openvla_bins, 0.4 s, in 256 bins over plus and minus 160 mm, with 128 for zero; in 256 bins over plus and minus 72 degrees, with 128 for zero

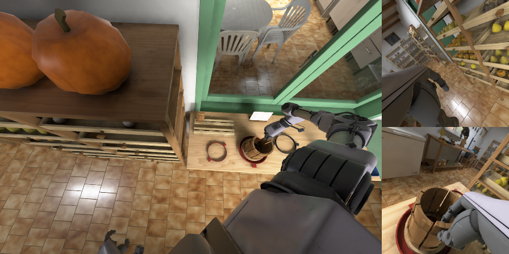R 528 77 877, 9 52 85, -93 35 -11, 0, tips 15 36 124, 21 55 125, 5 45 63, -12 43 56, -28 41 51. L -308 478 553, -16 31 94, 90 43 1, 34, tips 15 -12 124, 23 -80 125, 5 -43 74, -11 -40 66, -27 -38 60. Base. Head -41 68. Camera 1010, 0 -37 -93

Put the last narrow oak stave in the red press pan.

128 131 135 128 128 128 0 128 128 128 128 128 128 128 128 128 128 128 128 128 128 128 128 128 128 128 128 128 91 128 128 128 128 128 128 128 128 128 128 128 128 128 128 128 128 128 128 128 128
